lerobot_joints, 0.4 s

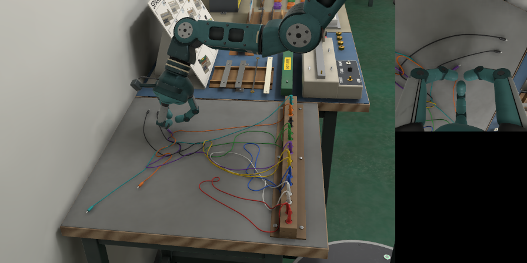R joints 11 23 67 32 -77 89, 560 -58 28, 16 -18 -97, -32 -94 12, 13, tips 0 -15 137, 13 7 136, -13 7 136. Torso joints 759. Base. Camera 289 978 677, 16 -83 -54, -99 -16 -6
{"j1.pos": 11.2, "j2.pos": 23.3, "j3.pos": 67.2, "j4.pos": 32.3, "j5.pos": -77.1, "j6.pos": 89.0, "grip.pos": 9, "thumb_x.pos": 0.0, "thumb_y.pos": -15.3, "thumb_z.pos": 136.6, "index_x.pos": 12.8, "index_y.pos": 7.4, "index_z.pos": 136.3, "middle_x.pos": -12.8, "middle_y.pos": 7.4, "middle_z.pos": 136.4, "t1.pos": 758.5, "forward.pos": 0.0, "left.pos": 0.0, "turn_left.pos": 0.0}

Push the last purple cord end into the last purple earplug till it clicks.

{"j1.pos": 10.4, "j2.pos": 26.0, "j3.pos": 56.8, "j4.pos": 33.5, "j5.pos": -70.3, "j6.pos": 85.2, "grip.pos": 9, "thumb_x.pos": 0.0, "thumb_y.pos": -15.5, "thumb_z.pos": 136.8, "index_x.pos": 13.1, "index_y.pos": 7.4, "index_z.pos": 136.5, "middle_x.pos": -13.1, "middle_y.pos": 7.4, "middle_z.pos": 136.6, "t1.pos": 758.5, "forward.pos": 0.0, "left.pos": 0.0, "turn_left.pos": 0.0}
